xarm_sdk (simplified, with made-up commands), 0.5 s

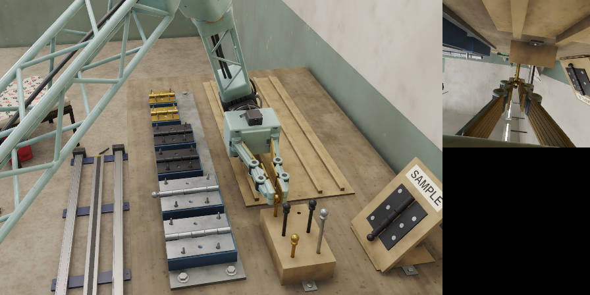R 352 -534 95, -100 -1 -7, 1 -100 0, 13. Base. Camera -305 -300 659, 82 -15 -56, -18 -98 1
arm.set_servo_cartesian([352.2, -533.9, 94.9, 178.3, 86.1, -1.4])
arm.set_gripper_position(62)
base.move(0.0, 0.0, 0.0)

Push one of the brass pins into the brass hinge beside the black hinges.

arm.set_servo_cartesian([353.1, -533.4, 128.0, 178.5, 85.9, -1.3])
arm.set_gripper_position(0)
base.move(0.2, 0.0, 0.0)
